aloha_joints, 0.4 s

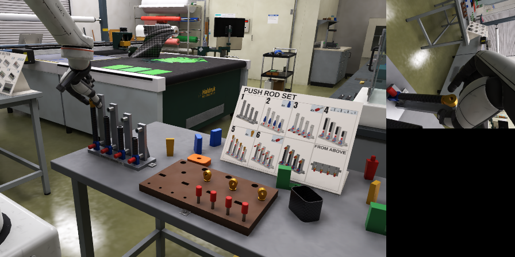R joints -27 17 112 -88 -23 33, 632 359 179, 61 3 -79, -1 100 3, 26, tips 21 34 177, 21 99 178, 9 62 105, -14 58 93, -30 56 84. Torso joints 575. Base. Camera -53 -539 462, 79 51 -33, 55 -83 2
[-0.465, 0.301, 1.958, -1.538, -0.406, 0.572, 0.19, 0.021, 0.034, 0.177, 0.021, 0.099, 0.178, 0.009, 0.062, 0.105, -0.014, 0.058, 0.093, -0.030, 0.056, 0.084, 0.575, 0.000, 0.000, 0.000]

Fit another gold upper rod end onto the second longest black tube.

[-0.475, 0.146, 2.072, -1.645, -0.402, 0.691, 0.19, 0.022, 0.034, 0.177, 0.021, 0.098, 0.178, 0.009, 0.061, 0.105, -0.014, 0.057, 0.094, -0.030, 0.055, 0.085, 0.575, 0.000, 0.000, 0.000]
